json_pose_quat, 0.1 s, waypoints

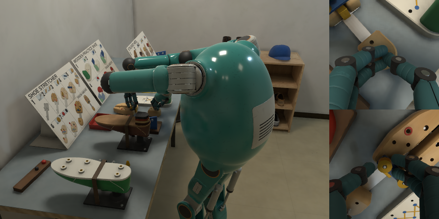R 492 76 53, 0 0 -100, 96 -28 0, 23, tips 0 -22 145, 12 18 146, -12 19 146. L 376 -1 61, 55 -17 -82, -29 -96 0, 0, tips 0 6 145, 12 -3 146, -12 -2 145. Base. Camera -641 1038 834, 60 -64 -48, -73 -68 0
{"right": {"position": [0.492, 0.076, 0.053], "rotation": [0.000, 0.799, 0.602, 0.000], "gripper": 0.023, "thumb": [0.000, -0.022, 0.145], "index": [0.012, 0.018, 0.146], "middle": [-0.012, 0.019, 0.146]}, "left": {"position": [0.376, -0.001, 0.061], "rotation": [0.043, 0.943, -0.142, 0.297], "gripper": 0.000, "thumb": [0.000, 0.006, 0.145], "index": [0.012, -0.003, 0.146], "middle": [-0.012, -0.002, 0.145]}, "base": [0.000, 0.000, 0.000]}

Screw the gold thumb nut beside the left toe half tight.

{"right": {"rotation": [0.000, 0.797, 0.605, -0.001], "gripper": 0.028, "thumb": [0.000, -0.023, 0.145], "index": [0.012, 0.023, 0.146], "middle": [-0.012, 0.023, 0.146]}, "left": {"position": [0.375, 0.000, 0.059], "rotation": [0.041, 0.944, -0.138, 0.296], "thumb": [0.000, 0.003, 0.144], "index": [0.012, -0.001, 0.146], "middle": [-0.012, -0.001, 0.145]}}
